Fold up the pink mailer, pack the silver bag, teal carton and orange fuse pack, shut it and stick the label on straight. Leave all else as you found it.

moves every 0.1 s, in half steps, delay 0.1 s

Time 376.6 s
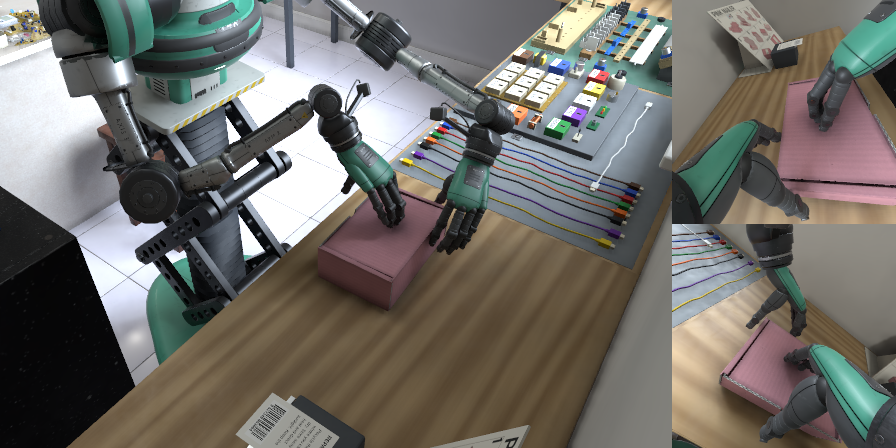C542 R522667455497599512583509444096t515490624i521604625m503610624r487604622l472602604e428646435 L554676451468594508515497599096t515512623i520403627m504394625r487393622l472396602e530625539

R500512498m501501501 Li502492497
R498500498m501500501 Li501494498
R498486500m501500501 Li501493498
R500472500m500498501e517488485
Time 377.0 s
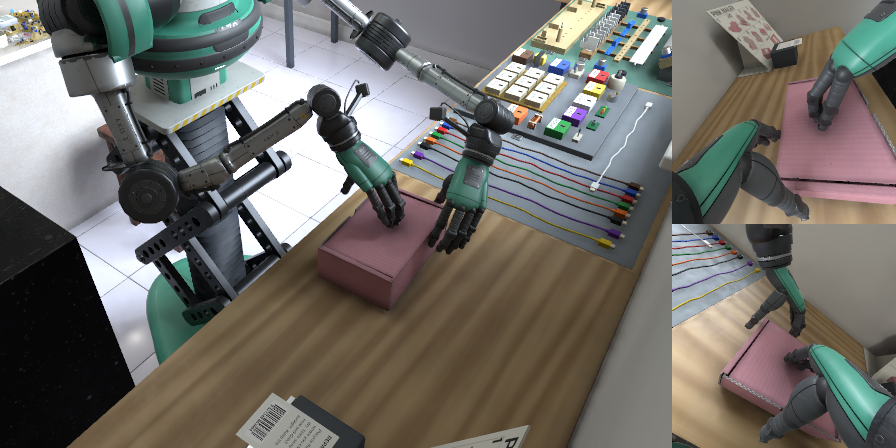C542 R522667455497599512583509444096t515489623i521604625m504610625r487605622l472603603e427646435 L554676451468594508515496599096t515512623i521397625m504394625r487393622l472396602e530625539

R500466500m500495500e519480471 Li500499500
R498478500m500495500e513484478 Li499501500
hold
hold
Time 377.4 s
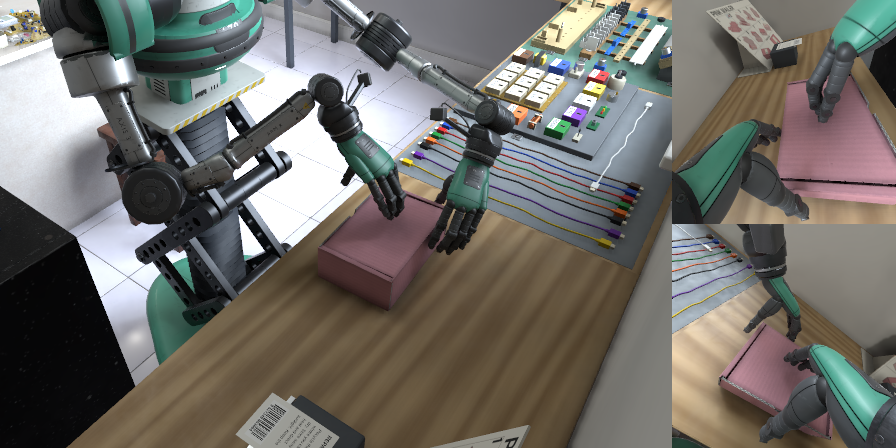C542 R522662455496599513582510444096t515489623i521604625m504606625r487605622l472603603e430644431 L554676451468594508515496599096t515512623i522393624m504394625r487393622l472396602e530625539

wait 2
Ri499500500m500499500
Ri498500500m500486499r500494500l500499500
Rt500499500i496501500m500461489r500470497l501482506
Ri495501499m501445466r502441473l505452499
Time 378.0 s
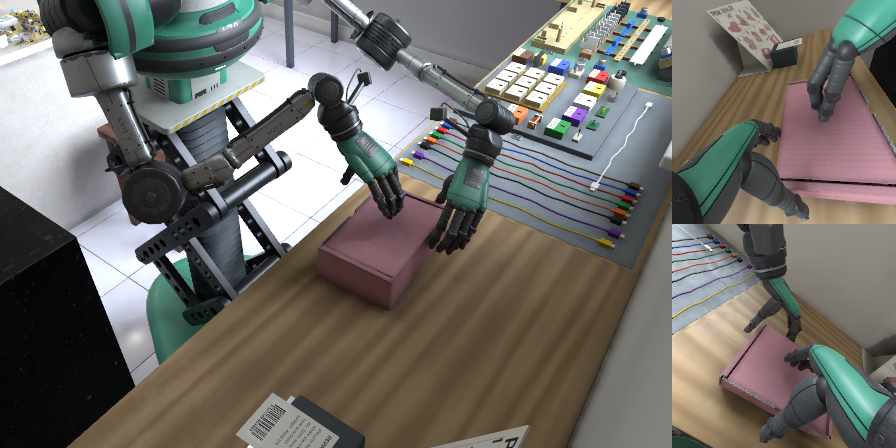C542 R522662455496599513582510444096t515489623i521604625m504604625r487604622l472603603e430644431 L554677451468594508515496599096t515512623i521394624m504394625r487393622l472396602e530625539

Rt501499499m502455453r502445453l507439474
Rt500499500m502477461r503467452l505455453
Ri499503499r502491471l503482461
Rm500499493r500499490l501499480
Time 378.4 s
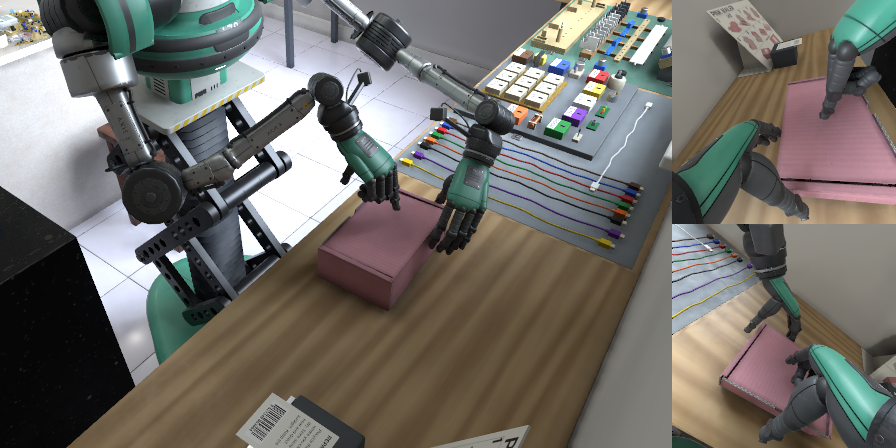C542 R522662455496599513582510444070t515489623i516602625m506545581r490541580l478539582e430644431 L554677451468594508515496599096t515512623i521394624m504394625r487393622l472396602e530625539

Rl500501493
Rm500500499r500500498
Rr500500498l500501497
R500498500t500505501i500499500r500500497 Lt500495501i500503501m500501500r500501500
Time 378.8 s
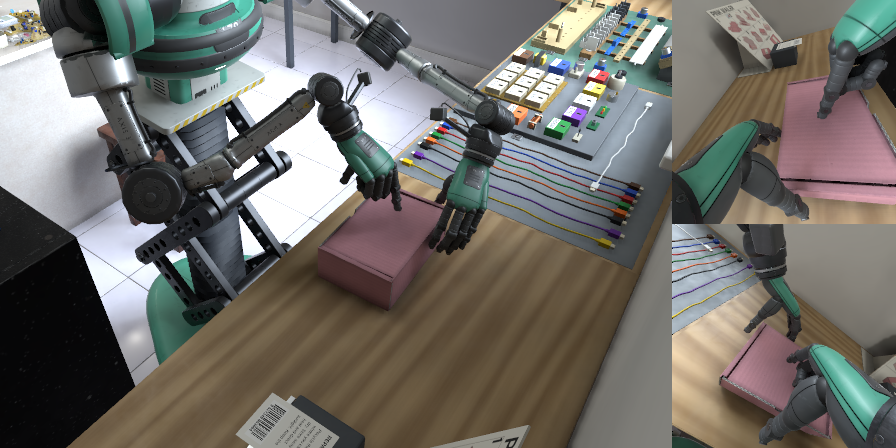C542 R522662455496599513582510444072t515488623i515606624m506544574r490540569l478538561e430644431 L554677451468594508515496599096t515512623i521394624m504394625r487393622l472396602e530625539

R500484498t500511502i499494502 L508496496500498500500t500489502i500512502m500506500r500507500l500504503
R498464494498502498500t500516501i499489501 L520492489502496498500t500484501i500517502m500512500r500512500l500508505
R487460470490504490500t500513500i500485501 L527474485504492492500t500487501m500512500r500511500
R472470433483506479500t500510500i500488500 L526452489507488486500t500490500i500510500m500512500r500511500l500509504
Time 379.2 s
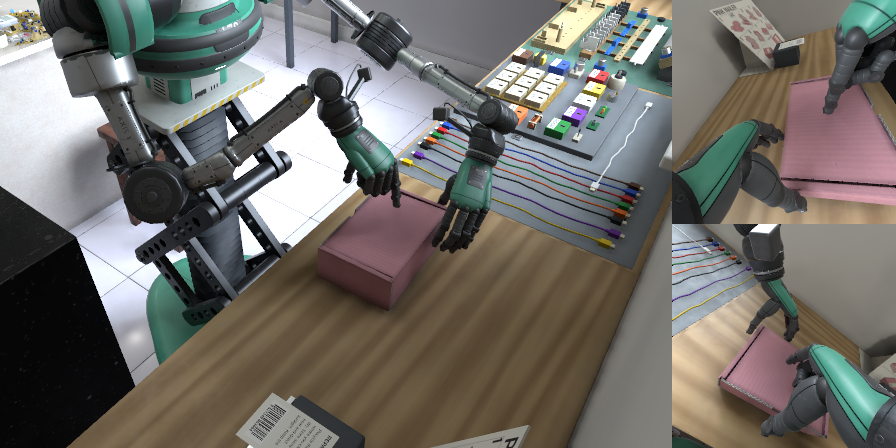C542 R522658454497599512582509444059t515498625i515600625m506544574r490540567l478539559e432643430 L556676450468594508514496599085t515502625i521405626m504400625r487400622l472399604e530624537

R463482409479502473500t500510500i500490500 L520438503507482482500t500504500i500509500m500512500r500511500l500507503e521478529
R462492405481496475500t500514500i500488500 L511438520509480480500i500510500m500512500r500511500l500510503
R464496405483496477500t500513500i500488500 L501448540511478482500i500510500m500512500r500511500l500513501
R466498403483500477500t500510500i500489500 L492460554511478486500i500511500m500512500r500512500l500512500
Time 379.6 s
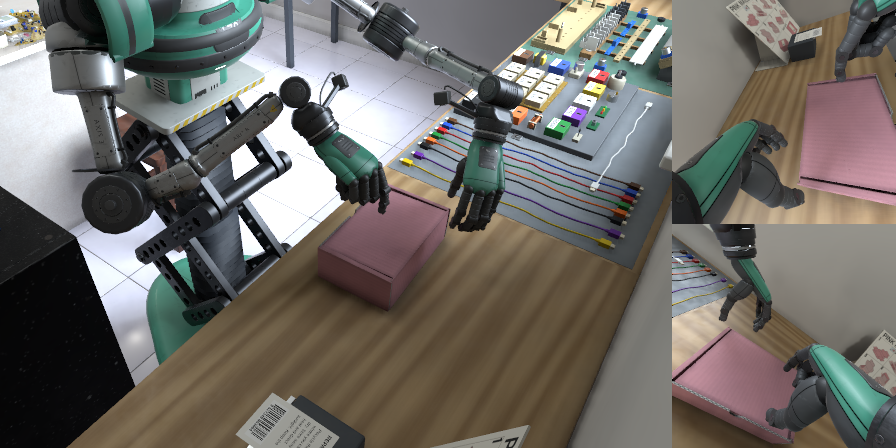C542 R516654436514599499581488443037t515512625i515584626m506544574r490540567l478539559e416641421 L561664450479597511501489599068t515499625i521418626m504415626r487414622l472410609e534619542

R466500403481508475500t500499500i500498500e401470466 L490472552508480490500t500502500i500513500m500512500r500512500l500510499
R464500403479514471500t501505499i501493499m500500499r500501498l500500499e405468476 L492480542508486494500i500514500m500512500r500512500l500511500
R451502406477514471500t500500499i500496500m500500501r500500499l501500500e401462484 L493490526506492498500i500507500m500513500r500513500l500513500
R437502410475510475500t500504500i500495500m500500501 Lt500502500i500507500m500506500r500506500l500512500
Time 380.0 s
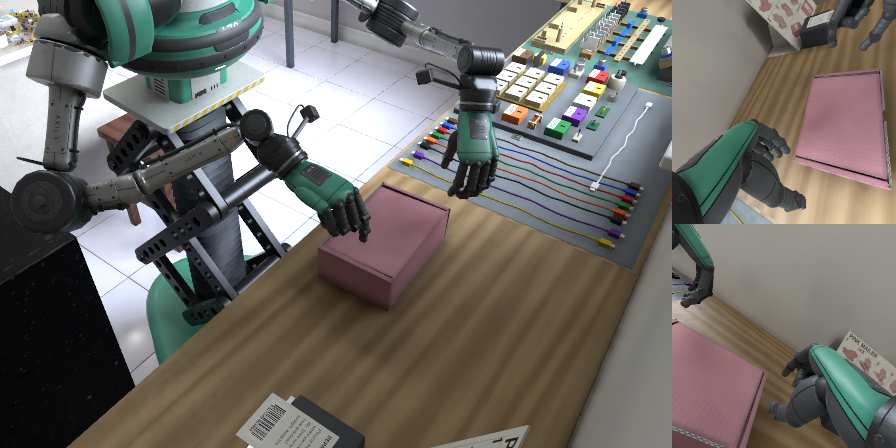C542 R510654415532594484574465443026t515519624i515575625m506544574r490540566l478539559e395635413 L560658461485598515486483598056t515503625i521433626m504430626r487428622l472425609e535618555

R431502411475508481500t500503500i500497500m500500501 L500498500500500500500m500506500r500506499l500505500
R429502411477506483500t500499500i500499500l500500501 Lt500496500i500505498m500500499l500503500
R429504411479506485500t500501500i500498500 Lt500501499i500501499m500501499r500501500
R431504411480504487500t500508499i501491499m500500498r500501498l500500499e436428496 Lt500496500m500501500r500502500
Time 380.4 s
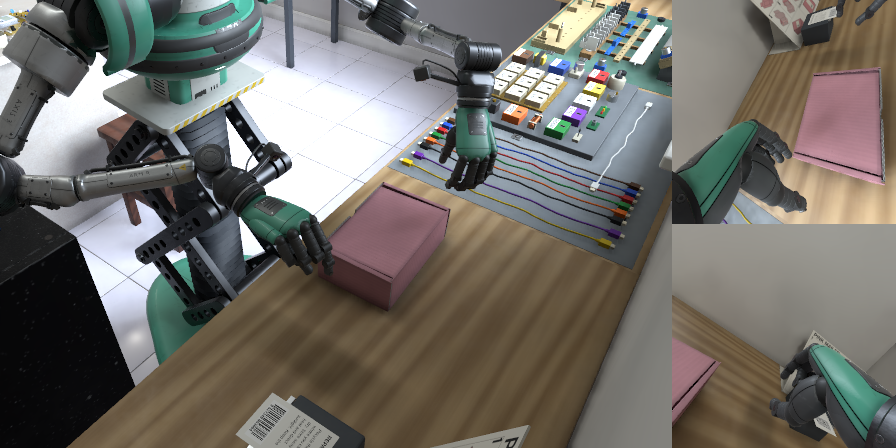C542 R496653394544583466564444447019t515523624i515570625m506544575r490540566l479539559e374623411 L559657462485598515485483597050t515504625i521440626m504438626r487437621l472435609e535618556

R431504411480504489500t500499500i499500500m500500499r500501500l501500500e448434500 Lt500492500
R431504411480502489500t500499500l501500500 Lt500488500
R433504411482502489500m500500501r500500501l500500501 Lt500489500
R433506409482502489500i500502500e464508541 Lt500489500
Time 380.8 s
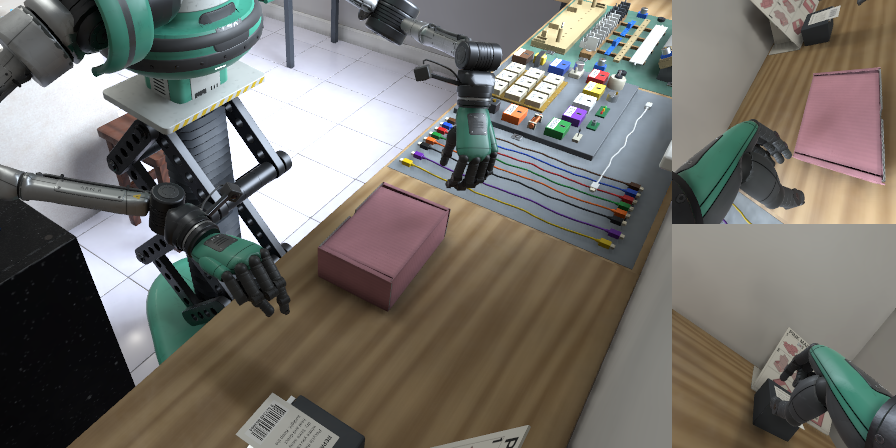C542 R483653377550574455559433454015t515525624i515567625m506544573r490541565l479539559e362609411 L559657462485598515485483597044t515498625i521439625m504439625r487439621l472436609e535618556

R447524412480502487500e482548549 Lt500487500
R469552423481502483500e513576540 Lt500484500
R494564448485502483500 Lt500483500
R511560472490500488500 Lt500494499i500501500m500501499
